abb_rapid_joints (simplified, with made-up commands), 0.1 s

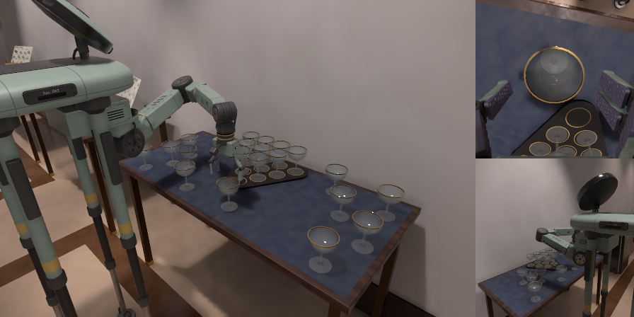R joints -15 108 81 125 70 87 59, 462 -294 146, 0 0 -100, -16 99 0, 106. Torso joints 584. Base. Camera -243 -1039 714, 64 63 -44, 69 -73 -3
MoveAbsJ [-14.6,108.1,80.9,125.3,69.9,86.8,59.2], v10, fine, tool0;
g_MoveTo 105.6;
Set_torso [584.4];
Set_base [0.0,0.0,0.0];

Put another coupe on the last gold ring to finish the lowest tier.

MoveAbsJ [-14.6,108.0,80.9,125.3,70.0,86.9,59.7], v10, fine, tool0;
Set_base [-0.1,-0.1,0.0];
